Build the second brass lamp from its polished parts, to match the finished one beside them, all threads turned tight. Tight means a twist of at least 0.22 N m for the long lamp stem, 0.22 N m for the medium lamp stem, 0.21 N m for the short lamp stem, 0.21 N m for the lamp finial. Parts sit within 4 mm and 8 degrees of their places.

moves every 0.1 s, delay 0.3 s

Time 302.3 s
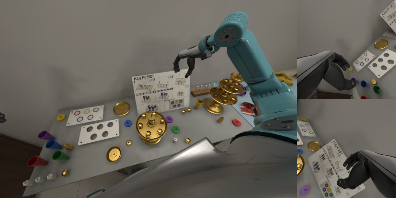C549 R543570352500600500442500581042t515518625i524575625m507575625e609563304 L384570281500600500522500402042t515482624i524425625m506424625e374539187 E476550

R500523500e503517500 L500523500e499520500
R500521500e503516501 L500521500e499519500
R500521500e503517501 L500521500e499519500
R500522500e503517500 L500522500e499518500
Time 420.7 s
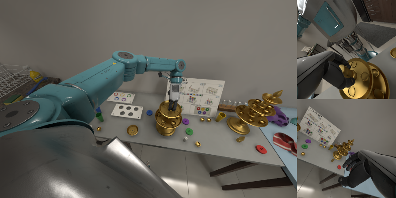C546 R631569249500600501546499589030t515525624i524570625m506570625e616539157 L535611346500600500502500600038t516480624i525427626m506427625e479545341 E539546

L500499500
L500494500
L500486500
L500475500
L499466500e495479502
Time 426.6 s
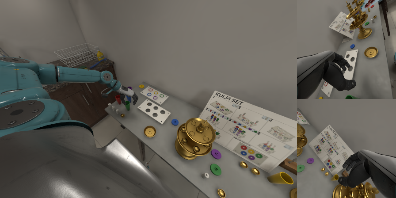C546 R630572248500600501546499589030t515525624i524570625m506570625e615540155 L470621361500600500401500489043t515482624i524424626m506424625e399541318 E539546

R500515500e501514499 L500515500e500513501
R500511500e501514500 L500511500e499511500
Re502511501 L500504500e498506499
hold
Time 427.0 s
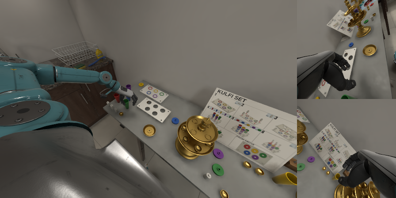C546 R628571247500600501546499589030t515525624i524570625m506570625e614539154 L469621359500600500401500489043t515482624i524424626m506424625e398539317 E539546

hold
L500500500
R500501500
L499501500500501500500
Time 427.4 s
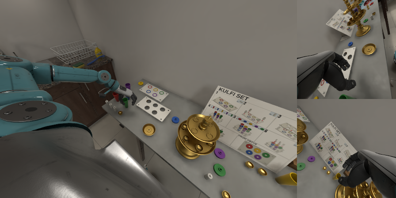C546 R628570246500600501546499589030t515525624i524570625m506570625e614540154 L469620359500600500401500489043t515482624i524424626m506424625e398539317 E539546

L497500500500505500500
L494501501500511500500
L490503502500519500500
R500500500 L486505502500526500500
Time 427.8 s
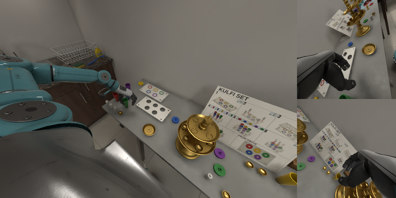C546 R628570246500600501546499589030t515525624i524570625m506570625e614540153 L468620359500600500400500492043t515482624i524424626m506424625e398539317 E539546

L484508502500530500500
L483511502500533500500
L484513502500534500500
L484514502500534501500
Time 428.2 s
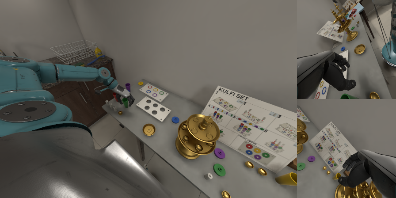C546 R628570246500600501546499589030t515525624i524570625m506570625e614540153 L463622359500600500404500527043t515482624i524424626m506424625e401541320 E539546

L484515501500534501500
L485516501500533501500
L486517502501533501500
L487518502501533501500
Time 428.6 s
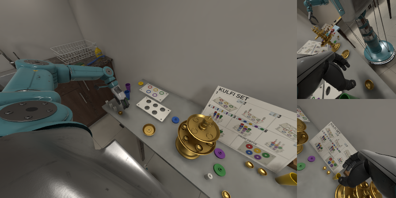C546 R628570246500600501546499589030t515525624i524570625m506570625e614540153 L455628360501600500433501575043t515482624i524424626m506424625e409547327 E539546

L489519502500531501500e523510512
L492519501500527501500
L496515501501519501500
L499512500500512501500
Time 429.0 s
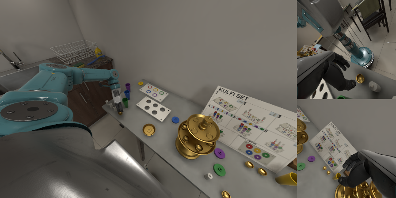C546 R628570246500600501546499589030t515525624i524570625m506570625e614540153 L450635361500600500470501595043t515482624i524424626m506424625e418553332 E539546

L500506500
hold
L499500500501500500500
L500500500
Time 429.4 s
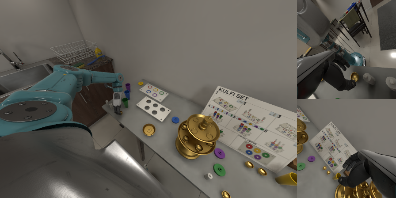C546 R628570246500600501546499589030t515525624i524570625m506570625e614540153 L449640361500600500489500599043t515482624i524424626m506424625e423556334 E539546

hold
hold
L500504500
L500510500
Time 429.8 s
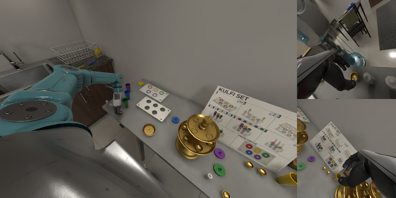C546 R628570246500600501546499589030t515525624i524570625m506570625e614540153 L449640361500600500490500599043t515482624i524424626m506424625e422555334 E539546

L500516501
L501518501
L500515500
L500511500
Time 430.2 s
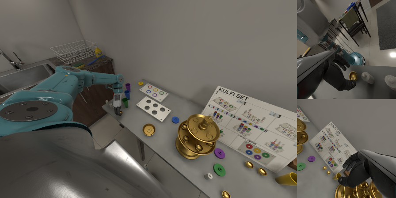C546 R628570246500600501546499589030t515525624i524570625m506570625e614540153 L449644361500600500489500599043t515482624i524424626m506424625e424558334 E539546

hold
hold
L500500500
hold
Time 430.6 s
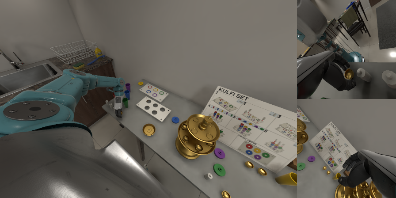C546 R628570246500600501546499589030t515525624i524570625m506570625e614540153 L449649361500600500489500599043t515482624i524424626m506424625e427561334 E539546

Lt500497500i500503500m500502500
Lt500495500i500506500m500504500
hold
Lt500496500i500506500m501504500
Lt500497500i500506500m501504500
Lt500497501i500506500m500504501
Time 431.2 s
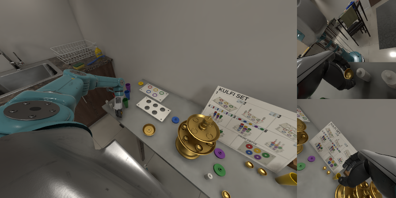C546 R628570246500600501546499589030t515525624i524570625m506570625e614540153 L449649361500600500489500599035t515478624i524429626m506427625e427561334 E539546

Lt500497500i500506499m500504500
Lt500496500i500506500m500505500
Lt500499500i499501500m500505500
Lm500505500
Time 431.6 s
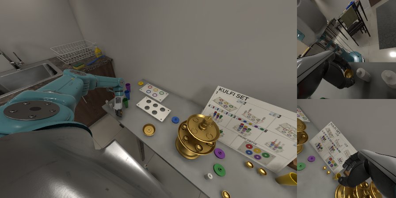C546 R628570246500600501546499589030t515525624i524570625m506570625e614540153 L449649361500600500489500599026t515475625i525436625m507433625e427561334 E539546

Lt500496499i499503499m500501499
Lt500491498i499506499m500501499
Lt500490498m500502499
hold
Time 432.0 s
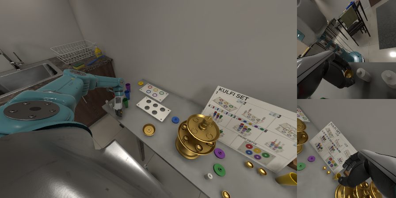C546 R628570246500600501546499589030t515525624i524570625m506570625e614540153 L449649361500600500489500599025t515476625i524437626m507436626e427561334 E539546

hold
L500497500m499503498
L500492500
L500484500t502491498
